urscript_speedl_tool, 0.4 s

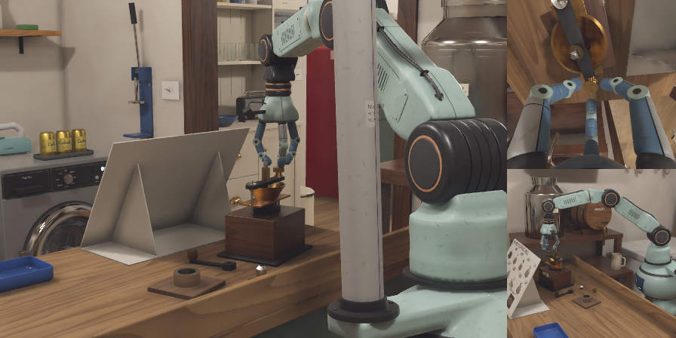R 57 249 1605, 0 100 1, -18 -1 98, 33, tips 0 -25 147, 21 12 147, -22 12 146. Base. Camera 457, 0 17 99, 100 1 0

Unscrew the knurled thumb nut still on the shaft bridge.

speedl(in_tool([0.000, 0.000, 0.038, 0.00, 0.00, 0.00]), a=5)
rq_move(195)
set_thumb([0.000, 0.000, 0.000])
set_index([0.000, 0.000, 0.000])
set_middle([0.000, 0.000, 0.000])
set_base([0.000, 0.000, 0.000])
